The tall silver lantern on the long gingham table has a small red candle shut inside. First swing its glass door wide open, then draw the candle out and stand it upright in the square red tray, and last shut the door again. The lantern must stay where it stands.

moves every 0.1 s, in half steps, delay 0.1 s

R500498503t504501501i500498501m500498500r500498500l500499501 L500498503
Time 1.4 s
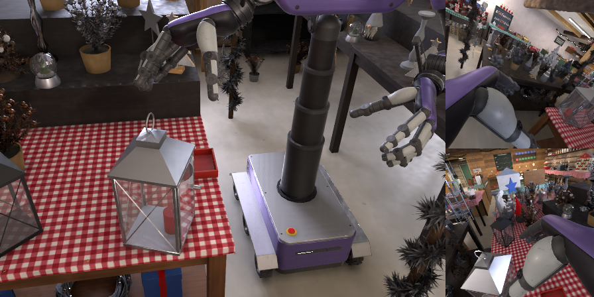C536 R472613474479575437405500532168t526482716i537682718m507683719r478684713l451681680e434491537 L611653488412546486485500599168t526518716i537318718m507317719r478316713l451319680e748664617

Rt497501499i501505498m500486501r499486503l498490505
Rt494518503i502487504m499486501r497486503l496489506
Rt492534505i504486504m497489502r494486502l496488506
Rm498486500r495486502l497488505
Rt500530502i501486503m501487500r496486501l497488505
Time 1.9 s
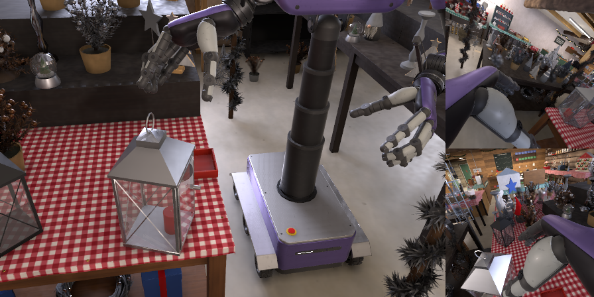C536 R472613474479575437405500532135t520507721i540668723m505668721r473667716l447667687e434491537 L611653488413547486485500599168t526518716i537318718m507317719r478316713l451319680e748664617

Rt503528500i499487502m503487499r498486501l497488504
Rt504522500i499486502m502487499r500486500l498488504
Rt503516499i499486501m501487498r501487500l498487503
Rt502510499m500487499r502487499l499487503
Rt501507499m500487498r502487499l499487502
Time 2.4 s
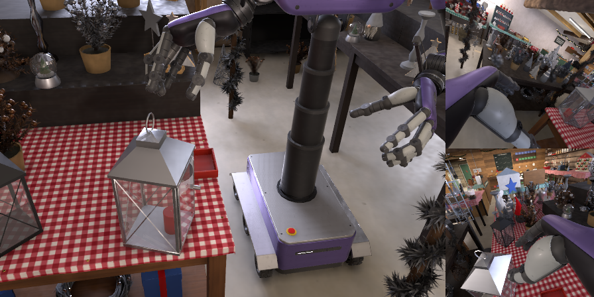C536 R472613474479575437405500532074t524543721i539640726m507644719r472643717l443646694e434491537 L611653488413547486485500599168t526518716i537318718m507317719r478316713l451319680e748664617

Rt501506499i500505500m500487498r502487499l499487502
Rt501506498i500506500m501487497r502487498l500488501
Rt501505498m501488497r502487498l502488501
Rt501505498i500499500m500488496r502487497l504489500
Ri500499500m500488496r501487497l505489500
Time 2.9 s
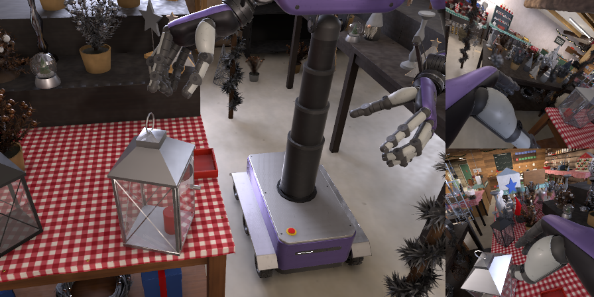C536 R472613474479575437405500532053t526552718i538640727m508624715r475622714l443625697e434491537 L611653488413547486485500599168t526518716i537318718m507317719r478316713l451319680e748664617

R499496506i500498500m500488495r501488496l505489499
Rt500501500i500498500m500488495r502488496l504489499
R498498504i500497500m500489495r502488496l504489499
Ri500497500m500489494r502488495l504489498
Ri500497500m500489494r501489495l505490498
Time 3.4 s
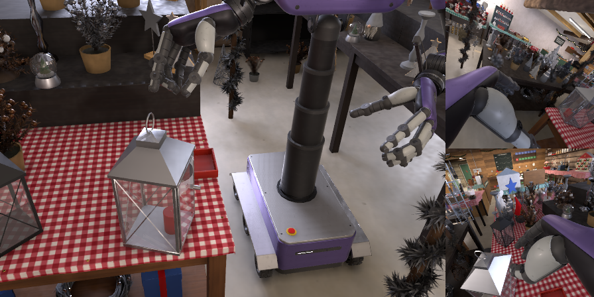C536 R472613475479575437405500532039t526555718i538636727m508604707r478601708l450607695e434491538 L611653488413547486485500599168t526518716i537318718m507317719r478316713l451319680e748664617

Rm500489494r501489494l504490497
Ri500498500m501490494r501489494l504490497
Rm501490493r502489494l504490497e517500476 L500500503e502490486
Rm500490493r502490493l504490496 Le501486489
R500500503m500491493r502490493l504490496e519494469 Le503482490
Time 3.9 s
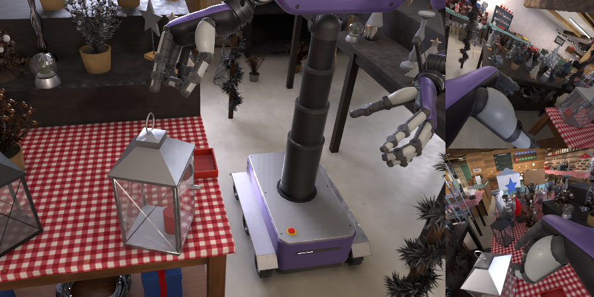C536 R472613474479575437405500532028t526556718i538633727m509587696r480583698l457590691e434491537 L611653488412546486485500599168t526518716i537318718m507317719r478316713l451319680e748663617

Rm500491492r501490493l504490496e521492468 Le501480492
Rm500491492r501491493l504490495e521490468 Le499476493
Rm500492492r501491492l504491495e519490467 Le499474493
Rm500492492r502491492l505491495e521488465 Le499470496
Rm500492492r501491492l505491494e521488463 Le499468496
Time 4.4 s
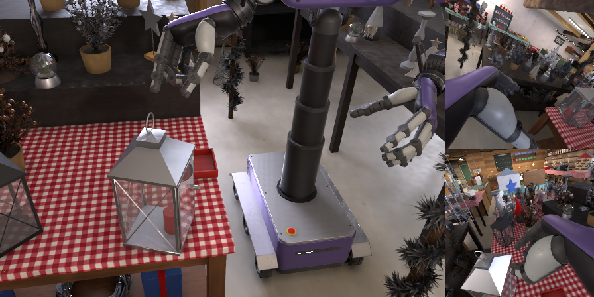C536 R472613474479574437405500532021t526556718i538633727m509572683r482567685l462574683e436488533 L611653488412546487485500599168t526518716i537318718m507317719r478316713l451319680e749658619

Rm500493491r501492492l506492494e521488463 Le499466496
Rm500493491r501492491l506492494e521486463 Le498464497
Rm501493491r501492491l508493493e523486461 L500500503e496462495
Rm501494491r501493491l508495494e524486463 Le496460495
Rm500494491r501493491l506496495e523486464 Le495460494
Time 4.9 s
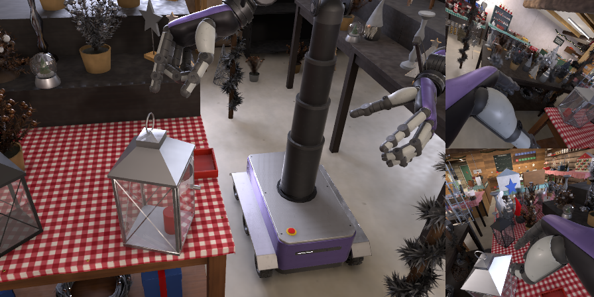C536 R472613474478574436405500532017t527554718i538633727m509561671r484554672l465560674e439483526 L611653488412546487486501599168t526518716i537318718m507317719r478316713l451319680e749649623

Rm500494491r501493491l507497495e521486465 Le495460494
Rm500494491r501494491e521488465 Le495460491
Rm500495491r501494490l506499496e522488467 Le495460491
Rm500495491r501494490l506499497e521488468 L500500503e494460489
Rm500495491r500495490l506499496e522488470 Le496460488
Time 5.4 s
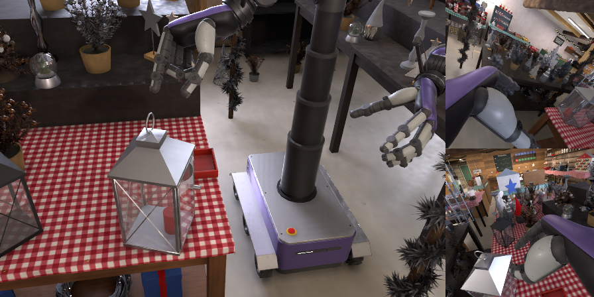C536 R472613474478574436405500532014t528554718i538633727m509555659r486545659l466555668e443479518 L611653488412546487485501599168t526518716i537318718m507317719r478316713l451319680e748638626

Rm501496491r500495491l505499496e520488471 Le494462487
Rm501496491r500497492e519490472 Le494462487
Rm501496491r500498493l506500497e520490474 Le495460484
Rm500496491r500499494l506500497e522490473 Le495460484
Rm500497492r500499495l506500497e520490474 Le493460482
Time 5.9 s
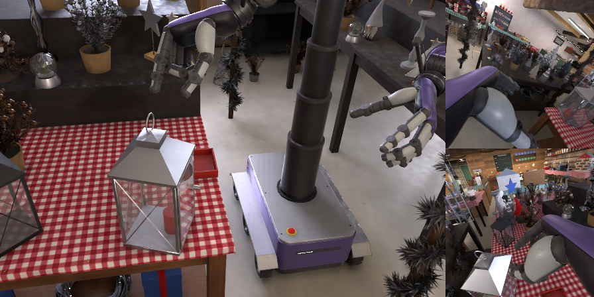C536 R472614474478574437405500532012t528554718i538633727m509551650r486541647l467551662e447476512 L611653488412546487485501599168t526518716i537318718m507317719r478316713l451319680e747627628

Rm500498493r500500495l506500497e520490477 Le493460482
Rm501499494r500500495l506500497e520490477 Le494460479
R498496504m501500495r500500495l505501497e519490479 L500498503e494462479
Rm501500495r500500495l505501497e519490482 Le495468478
R499498506m500500495r499500496l505500497e526486482 Le497476477
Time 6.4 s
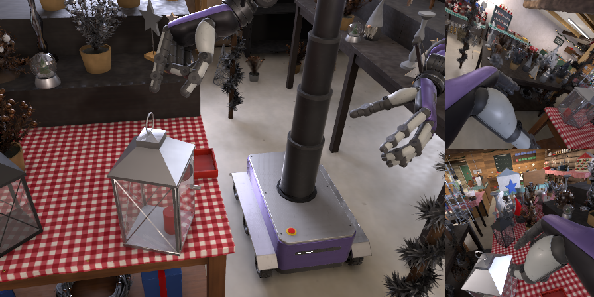C536 R471613474478574436405500532011t528554718i538633727m509550643r486542640l467549657e450473506 L611653488412546487485501599168t526518716i537318718m507317719r478316713l451319680e746617629

Rm500500495r499501496l506500496e537478478 L501498504e497480477
Rm500501496r499501496l506500496e542476479 Le497482477
Rm500501496r500501496l506500496e539478482
Rm500501496r500501496l505500496e530484486 L498496504
Rm500501496r500501496l505500496
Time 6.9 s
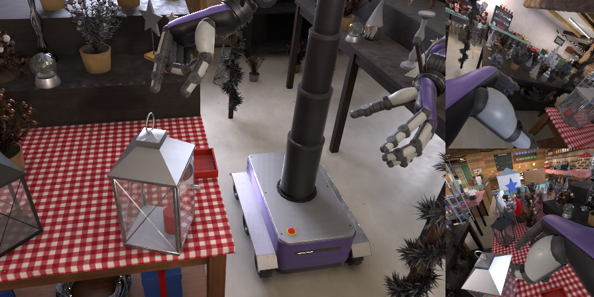C536 R472613474479574436405501532011t527555718i538633727m509552637r486543634l468548652e457468502 L611653488412546487485500599168t526518716i537318718m507317719r478316713l451319680e745612629

Rm500502497r499501496l505500496
Rm500502497r499501497l505500496
Rm500502497r499502497l505500496 L500498503
Rm500502497r499502497l505501496
Rm500502497r499502497l505501496
Rm500502497r499502497l505501496
R498498504m500502497r499502497l505500495
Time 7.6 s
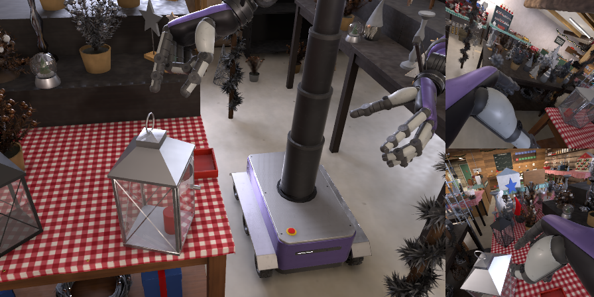C536 R472613475479575437405500532013t526555718i538633727m509556629r485547625l468547644e459467502 L611653488413547486485500599168t526518716i537318718m507317719r478316713l451319680e745612629

R494496505499502498500m500502497r499502497l505500495
R488496504499506498500m500502497r500502497l505500495e502496499
R485498504499508496500m500502497r500502497l505500495e501494502
R484496505499510496500m500502497r499502497l505500496e494492505
R481496508499512496500m500502497r499502497l504501496e491494507
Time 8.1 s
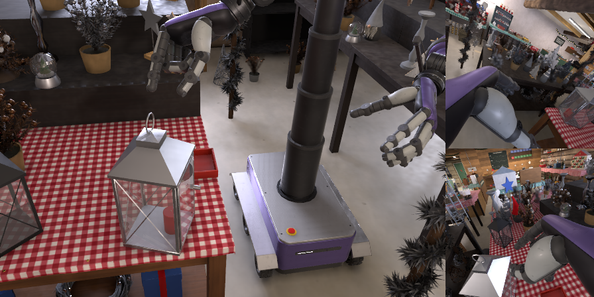C536 R469613475478575437407503536015t526555718i538633727m509559624r486550619l469547638e457465503 L611653488413547486485500599168t526518716i537318718m507317719r478316713l451319680e745611629

R477496510498514494500m500502497r499502497l504501496e489492509
R475496510498516491500m500502497r499502497l504501496e483492514
R472496510498518491500m500502497r499502497l504501496e475490517
R470496511497520490500m500502497r499502498l504501496e477492519
R472498512496522488500m500503498r499503498l504501496e477492519
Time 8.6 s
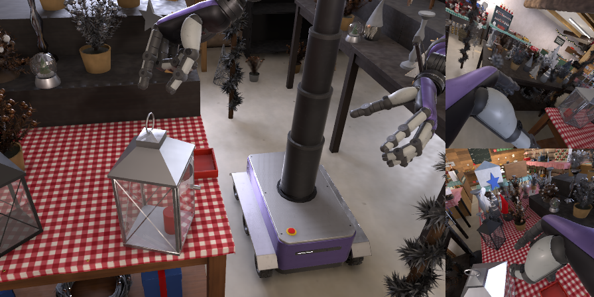C536 R462612477474575440414511550017t526555718i538633727m509563619r485553614l468547633e449462509 L611653488413547486485500599168t526518716i537318718m507317719r478316713l451319680e745611629

R471498515497524487500m500503498r499503498l504501496e476492522
R474498516496526485500m500503498r499503498l504501496e473492524
R475500517495528484500m500503497r499502497l504501496e470496527
R477502519496528483500r499503497l504501496e468498528
R480502516495530481500m500503497l503501496e470500529
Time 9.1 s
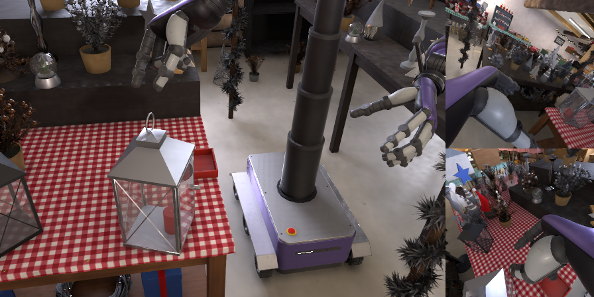C536 R455613481470577443432525569019t526555718i538633727m509568614r484558609l469548627e437459520 L611653488412546487485500599168t526518716i537318718m507317719r478316713l451319680e745611629

R487502516494530479500r499503498l503501496e470500529
R492506516494532477500r499503498l503501496e470504529
R496506514493534475500r499503498l503501496e471506531
R499506511493534475500r499503498l503501496e471510531
R507506509492534473500r499503498l503501496e471514531
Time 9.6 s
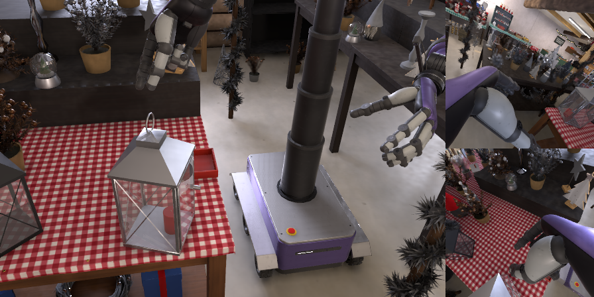C536 R453615484471580447465542584020t526555718i538633727m509570612r483562605l468549622e422459535 L611653488413547486485500599168t526518716i537318718m507317719r478316713l451319680e745611629

R514504504490534472500r499503498l503501496e472516530
R518502501492534471500l503501496e474520528
R523502497491534469500l503502496e474522528
R528500493489536468500l503502496e477526526
R531496488490536465500l502502496e480526526
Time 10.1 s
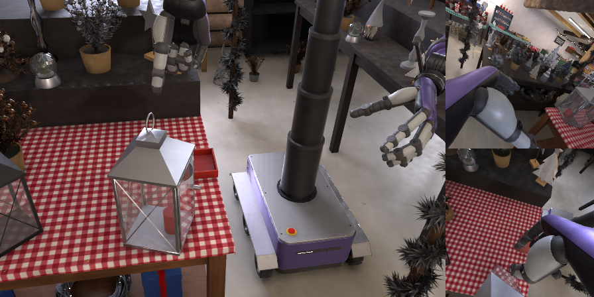C536 R460617484477583450509553584020t526555718i538633727m509570612r483566602l468551617e409466552 L611653488412546486485500599168t526518716i537318718m507317719r478316713l451319680e745611629

R538492483490536465500l502501496e480526526
R537486478490534465500l502502496e485526520
R538482477490534465500l502502496e493514511
R540476470490534465500e497506505
R542472466490532462500l502502497e500506500
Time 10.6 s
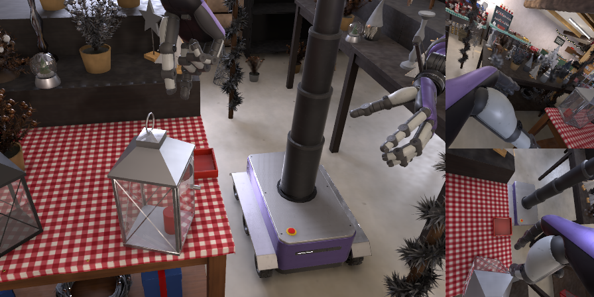C536 R474615477488585449555548568020t526555718i538633727m509570612r483566602l467553611e400476567 L611653488413547486485500599168t526518716i537318718m507317719r478316713l451319680e745611629

R544466462490532462500l502502497e500506497
R543462461490532462500l502502497e497514500
R544460459490528462500l502502497e499522493
R545456457490526462500l502502497e503516485
R551456452491526463500l502502497e504518476
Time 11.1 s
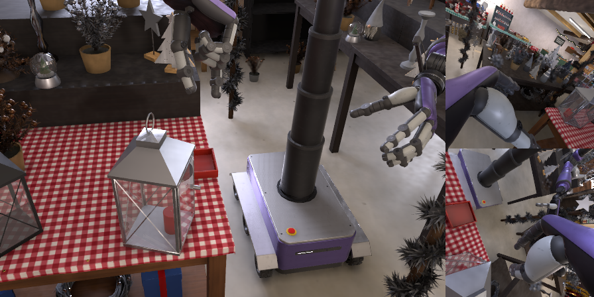C536 R489606463502584445587526542020t526555718i538633727m509570612r483566602l466556608e397479573 L611653488413547486485500599168t526518716i537318718m507317719r478316713l451319680e745611629

R549452453491524463500l502502497e498546484
R539448459493524462500l501502497e493552495
R527442463493524462500l501502497e491556505
R530310412476520450500l501502497e481628533
R532344447488518446500l502502497e484708551
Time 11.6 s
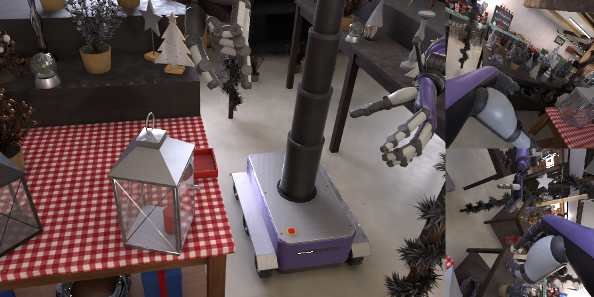C536 R503591446515579440598495518020t527555718i538633727m509570612r483566602l465558604e396485574 L611653488413547486485500599168t526518716i537318718m507317719r478316713l451319680e745612629

R522464511516524446500l501502497e509734549
R501550517508524463500l501502497e518706539
R498536481492524471500l501502497e523668520
R504484463490520472500l501502498e525608490
R509456467496516473500l501503498e523566477
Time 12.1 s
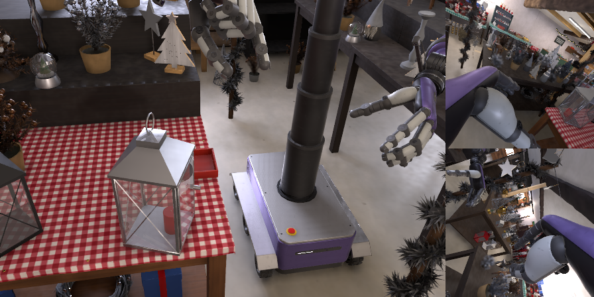C536 R507579434528570434593463500020t526555718i538633727m509570612r483566602l464561600e396526585 L611653488413547486485500599168t526518716i537318718m507317719r478316713l451319680e745612629

R513458477498514476500l501503498e520550474
R508464481498512478500l501502498
R502468480498510481500l500502498
R502474483496510483500l500502498
R503478488498508484500
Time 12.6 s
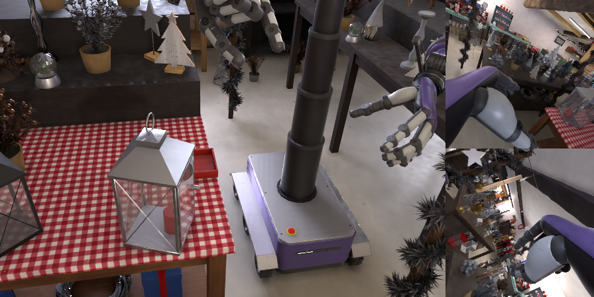C536 R512568424535564431582444489020t526555718i538633727m509570612r483566602l463565597e398535583 L611653488413547486485500599168t526518716i537318718m507317719r478316713l451319680e745611629

R502480493497506487500l501501499e522542473
R501482494498506488500e519532469
R496488495498504491500e518530471
R497492500498502494500e517530473
R497494502499502496500
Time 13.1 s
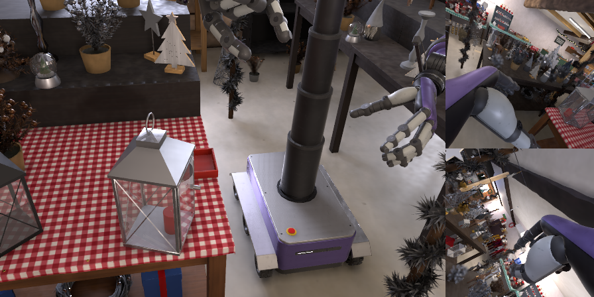C536 R513563420538560430575436486020t526555718i538633727m509570612r482566603l462566596e401541582 L611653488413547486485500599168t526518716i537318718m507317719r478316713l451319680e745612629

hold
hold
hold
hold
hold
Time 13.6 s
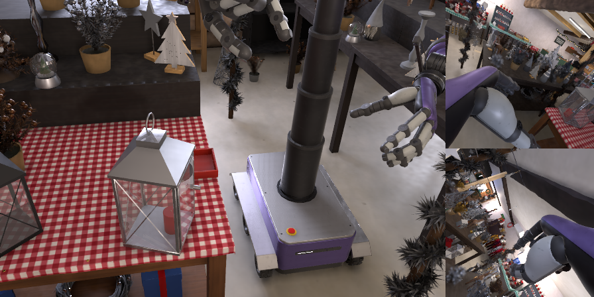C536 R513563420538559429574435485020t526555718i538633727m509570612r482566603l462566596e401542582 L611653488413547486485500599168t526518716i537318718m507317719r478316713l451319680e745611629

R496498508
hold
hold
R495532484498516494500
R496566463497530487500
R499588460494534487500
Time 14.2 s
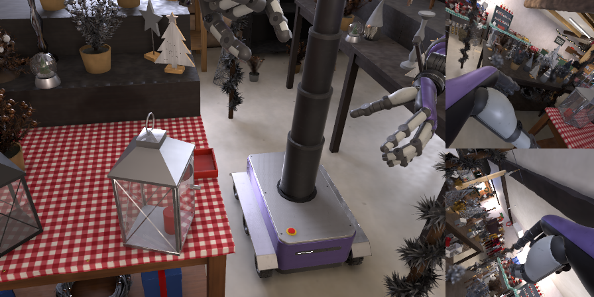C536 R513565418536559428572434482020t526556718i538633727m509570612r482566603l462566596e402544582 L611653488413547486485500599168t526518716i537318718m507317719r478316713l451319680e745611629

R500588464493536488500
R507592474493538491500
R515594483493538495500
R523596490493538501500e572592471
R529596495494538505500e580592469
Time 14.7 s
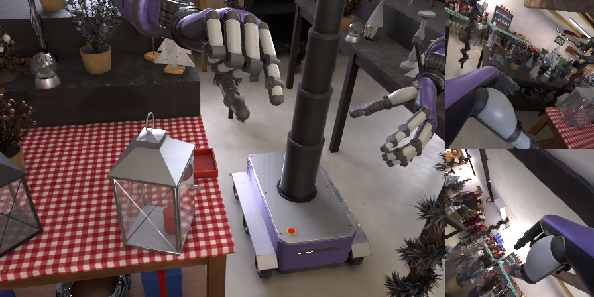C536 R513590407515554417556426462020t526555718i538633727m509570612r482566603l462566596e415568583 L611653488413547486485500599168t526518716i537318718m507317719r478316713l451319680e745612630

R534588501493538508500e593596469
R537582508496536511500e603596472
R538576513498534514500e608592475
R535570515500534516500e614586476
R526566520503534513500e615578480
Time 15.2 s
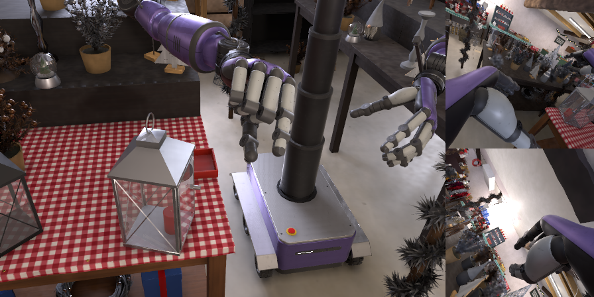C536 R519614406481549415545427448020t526555718i538633727m509570612r482566603l462566596e437593583 L611653488413547486485500599168t526518716i537318718m507317719r478316713l451319680e745612630

R518568526504536512500e616570485
R508566532505536509500e614562489
R502568537508536507500e613556494
R492572545508536504500e610548500
R487574554507538499500e608542504
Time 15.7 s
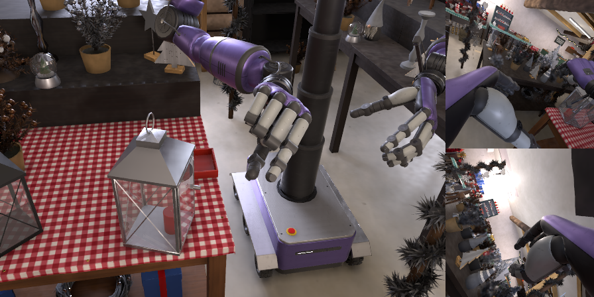C536 R520633414450548428531433433020t526555718i538633727m509570612r482566603l462566596e464611585 L611653488413547486485500599168t526518716i537318718m507317719r478316713l451319680e745612629

R483572562506538498500
R480570567503538498500
R477568574500540497500
R476562578499540496500
R476556583496538495500e568512489
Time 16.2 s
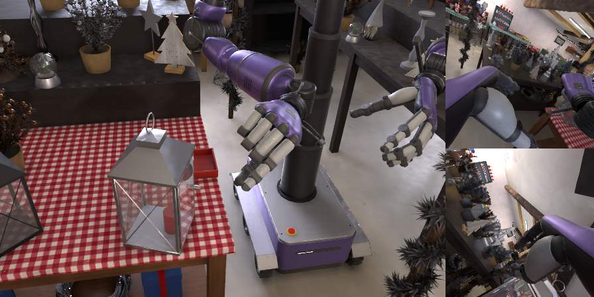C536 R514653432431552450504433426020t526555718i538633727m509570612r482566603l462566596e487620593 L611653488413547486485500599168t526518716i537318718m507317719r478316713l451319680e745611629

R476550586495536497500e544504472
R478538571494532499500e534502465
R483524552497524500500e527500460
R491510527501516502500e526500462
hold
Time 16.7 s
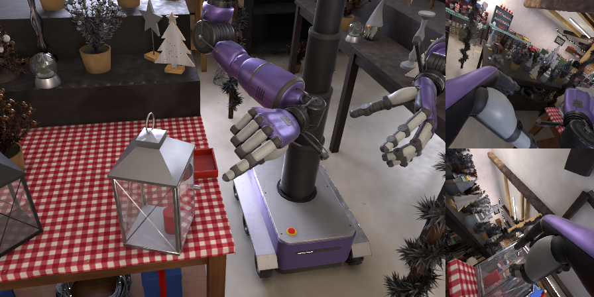C536 R508665452422551465482428433020t526555718i538633727m509570612r482566603l462566596e493621595 L611653488413547486485500599168t526518716i537318718m507317719r478316713l451319680e745612629

hold
R497498500
hold
hold
hold
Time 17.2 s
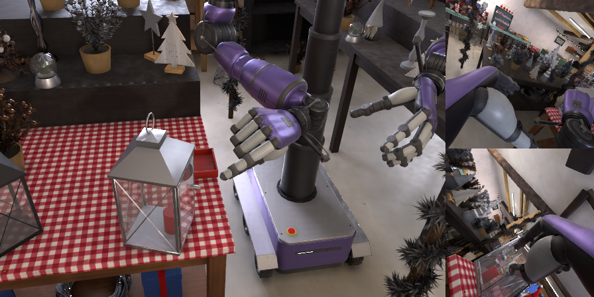C536 R507665453420551469480429433020t526555718i538633727m509570612r482566603l462566596e494622593 L611653488413547486485500599168t526518716i537318718m507317719r478316713l451319680e745612629

R500500500
hold
hold
hold
R470514498
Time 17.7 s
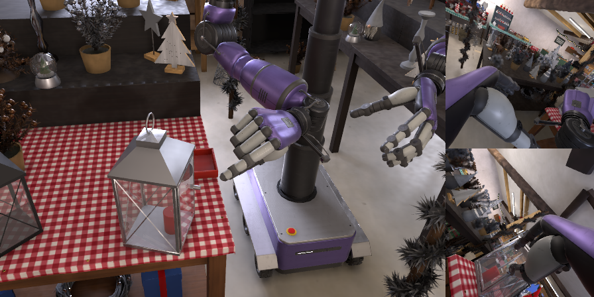C536 R507665453420551469480429433020t526555718i538633727m509570612r482566603l462566596e495622593 L611653488413547486485500599168t526518716i537318718m507317719r478316713l451319680e745612629

R440532492
R424540489
R430534492
R448522496
R467510501500498497500
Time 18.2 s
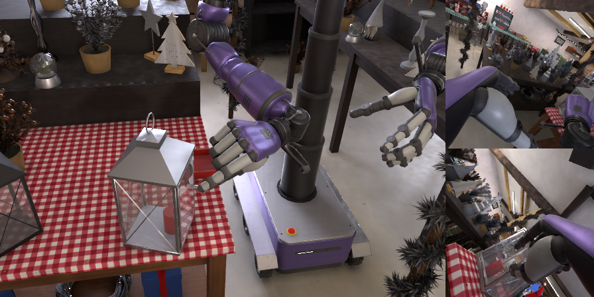C536 R491674450420551469480429433020t526555718i538633727m509570612r482566603l462566596e488620593 L611653488413547486485500599168t526518716i537318718m507317719r478316713l451319680e745612629

R481502502
R487500503
hold
Ri500501500
Ri500503500
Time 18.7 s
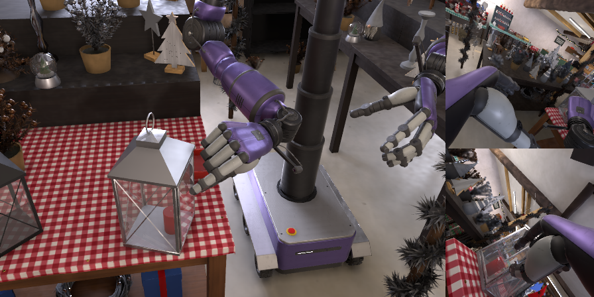C536 R488675450421552468480429432020t526555718i538633727m509570612r482566603l462566596e484619594 L611653488413547486485500599168t526518716i537318718m507317719r478316713l451319680e745612629

hold
Rt500512500i498506500
Ri500499500
hold
hold
Rt500505498
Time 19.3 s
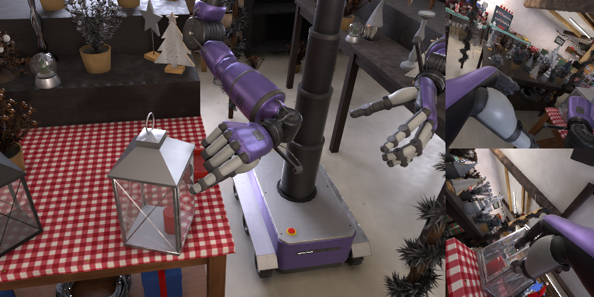C536 R488675450421552469480429432012t526565718i538635727m509570612r482566603l462566596e484620594 L611653488413547486485500599168t526518716i537318718m507317719r478316713l451319680e745612629

Rt499503499
Rt499502499
Rt499502499i500501500
Rt499501499
hold
Rt501502499
Rt502504498
Rt503506498i500501500
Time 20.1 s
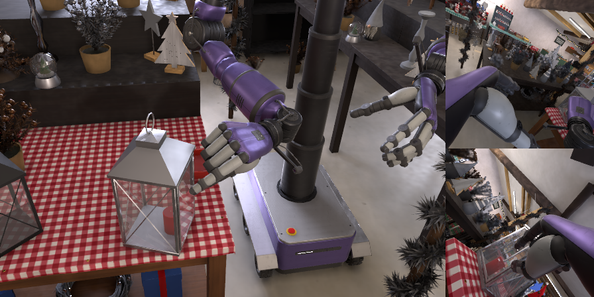C536 R488675450421552469480429432010t526567717i539635727m509570612r482566603l462566596e484620594 L611653488413547486485500599168t526518716i537318718m507317719r478316713l451319680e745612629

Rt504508498
Rt504510498
R498496501t502509498
Rt500505499
Rt497499500
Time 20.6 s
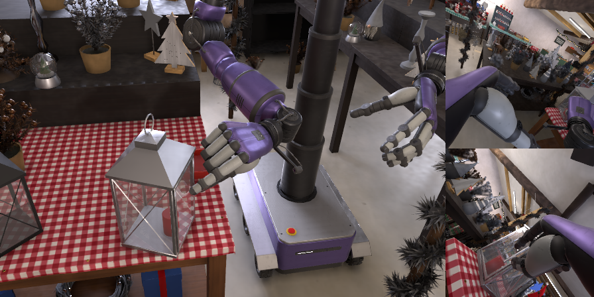C536 R488675450421552469480429432001t530576715i539636727m509570612r482566603l462566596e484620594 L611653488413547486485500599168t526518716i537318718m507317719r478316713l451319680e745612629

hold
R500498503
Rt499492503
R500500503501500502500
R500504500505500503500i500501500
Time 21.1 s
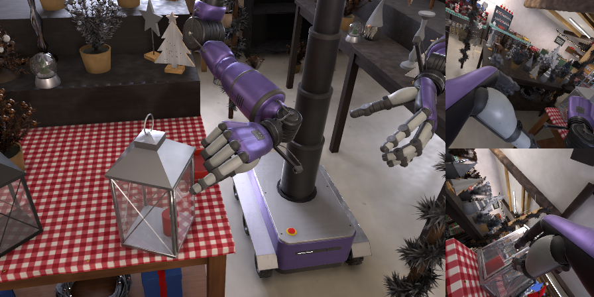C536 R488675450421552469480429432007t527570717i539636727m509570612r482566603l462566596e484619594 L611653488413547486485500599168t526518716i537318718m507317719r478316713l451319680e745612629

R500508497507500505500
R502508496507498505500
R502506499505498503500
hold
R500498503502500499500
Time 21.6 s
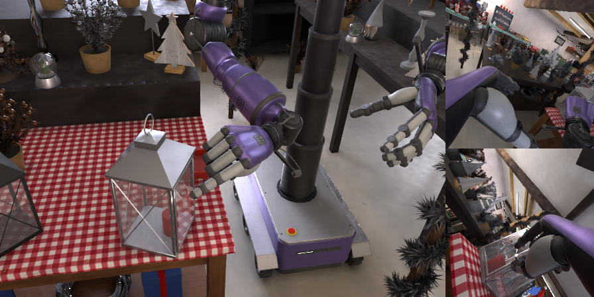C536 R488677450418550471484432428011t526567718i539637727m509570612r482566603l462566596e485620592 L611653488413547486485500599168t526518716i537318718m507317719r478316713l451319680e745612629

hold
hold
Ri499506500
R498498501i500486500
Ri501486500
Ri501486500
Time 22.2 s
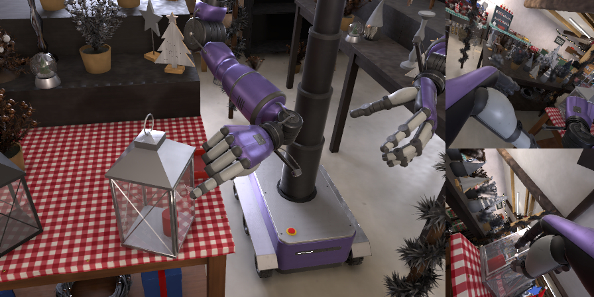C536 R488677450419551471483433428008t526567718i539631727m509570612r482566603l462566596e485620592 L611653488413547486485500599168t526518716i537318718m507317719r478316713l451319680e745611629

Ri499486499
hold
Ri499491499
hold
hold
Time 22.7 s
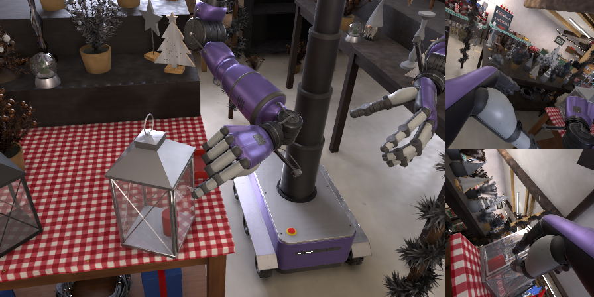C536 R488677450419551471483433428000t526567718i538613725m509570612r482566603l462566596e485620592 L611653488413547486485500599168t526518716i537318718m507317719r478316713l451319680e745612629

Rt502512497i500506501
Rt502512496i500502500
Ri500502500
Ri501502501
Rt500504499i501506501
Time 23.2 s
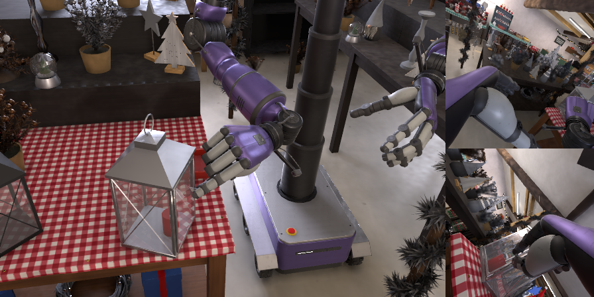C536 R488677450419551471483433428000t528577715i538611725m509570612r482566603l462566596e485620592 L611653488413547486485500599168t526518716i537318718m507317719r478316713l451319680e745612629

Rt500506499i501506501
Rt500508498i500495499
Rt500507498i500496500
Ri499494499
Rt500501499i498491498
Rt500499499i498489498
Rt500497499
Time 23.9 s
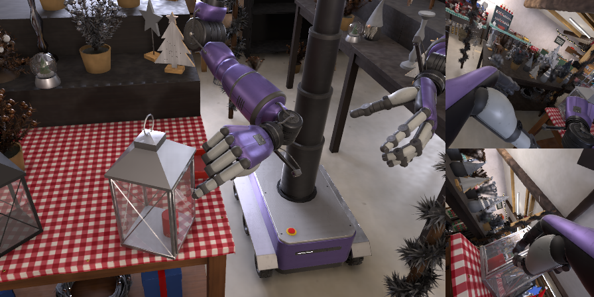C536 R488677449419551471483433428000t528580714i538611725m509570612r482566603l462566596e485620592 L611653488413547486485500599168t526518716i537318718m507317719r478316713l451319680e745612629

Rt501497499
R500500510500496500500
R498500517500494500500t502501501
R496500521500492500500
R497502522500492500500
